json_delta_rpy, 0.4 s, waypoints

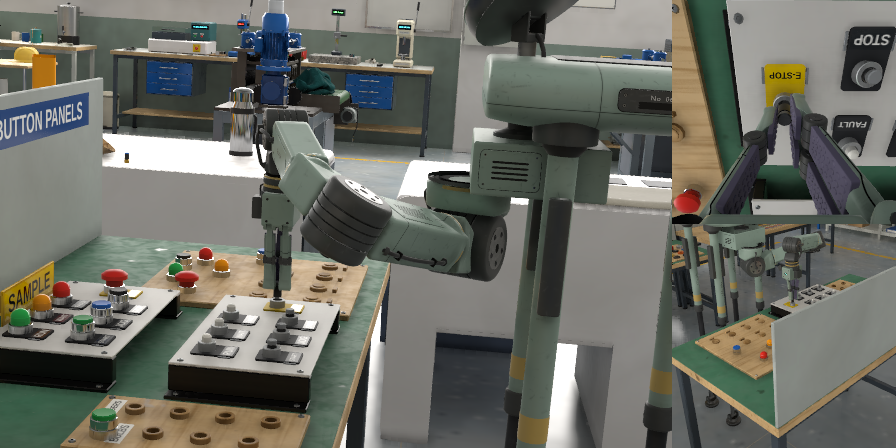R 526 -14 89, 0 -1 -100, 0 100 -1, 11. Base. Camera 253 1642 532, 11 -97 -20, -99 -12 6

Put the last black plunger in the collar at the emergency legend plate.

{"arm": {"position": {"x": 0.0, "y": 0.0, "z": -8.0}, "rotation": {"roll": 0.1, "pitch": 0.0, "yaw": 0.0}, "grip": 0.00}, "base": {"forward": -0.4, "left": -0.1, "turn_left": 0.0}}
